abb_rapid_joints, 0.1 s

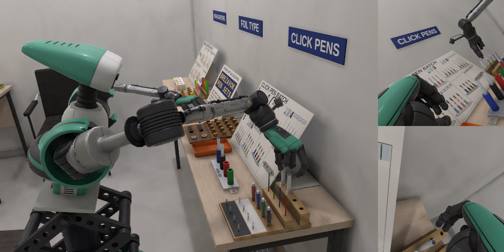R joints 136 31 -125 77 79 -82 96, 680 -274 935, 3 -5 -100, 58 -81 6, 44, tips 15 17 125, 24 76 125, 6 76 125, -10 40 66, -22 39 59. L joints 101 96 -93 130 152 -13 -64, 502 195 939, 44 -52 -74, -56 48 -67, 8, tips 15 -35 125, 21 -58 125, 4 -59 126, -12 -59 122, -28 -61 110. Torso joints 142. Base. Camera 301 -1034 1446, 11 91 -40, 98 -16 -8
T_ROB_R: MoveAbsJ [135.7,31.3,-125.1,76.6,78.8,-82.3,95.5], vmax, fine, tool0;
T_ROB_R: g_MoveTo 43.6;
T_ROB_R: Set_thumb [15.0,17.4,124.7];
T_ROB_R: Set_index [23.8,76.0,125.4];
T_ROB_R: Set_middle [5.8,76.0,125.3];
T_ROB_R: Set_ring [-10.2,39.8,66.2];
T_ROB_R: Set_little [-21.7,39.2,59.4];
T_ROB_L: MoveAbsJ [101.1,96.2,-92.9,130.0,152.4,-12.7,-63.8], vmax, fine, tool0;
T_ROB_L: g_MoveTo 8.3;
T_ROB_L: Set_thumb [15.4,-35.2,124.6];
T_ROB_L: Set_index [21.0,-58.5,125.3];
T_ROB_L: Set_middle [4.1,-58.6,125.5];
T_ROB_L: Set_ring [-12.5,-59.1,121.8];
T_ROB_L: Set_little [-27.6,-60.9,109.5];
Set_torso [142.3];
Set_base [0.0,0.0,0.0];

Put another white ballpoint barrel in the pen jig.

T_ROB_R: MoveAbsJ [132.4,32.7,-122.1,77.6,75.4,-83.1,96.6], vmax, fine, tool0;
T_ROB_R: g_MoveTo 33.7;
T_ROB_R: Set_thumb [15.0,23.4,124.8];
T_ROB_R: Set_index [23.8,71.0,125.4];
T_ROB_R: Set_middle [5.8,71.0,125.3];
T_ROB_R: Set_ring [-10.3,39.8,65.8];
T_ROB_R: Set_little [-21.2,39.6,59.1];
T_ROB_L: MoveAbsJ [101.1,96.2,-92.9,130.0,152.5,-12.6,-63.9], vmax, fine, tool0;
T_ROB_L: Set_thumb [15.3,-34.8,124.6];
T_ROB_L: Set_index [21.0,-58.0,125.9];
T_ROB_L: Set_middle [4.1,-58.9,125.5];
T_ROB_L: Set_ring [-12.5,-59.0,121.8];
